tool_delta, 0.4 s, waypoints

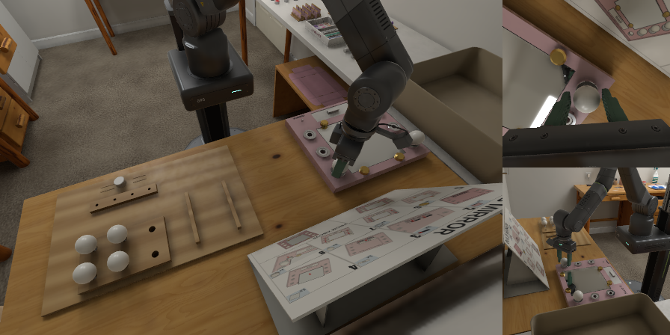R 214 493 362, -1 100 0, -50 0 -87, 48. Base. Camera 553, -2 81 59, 100 3 0

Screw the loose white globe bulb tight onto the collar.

R500500500501501450496 B500500500
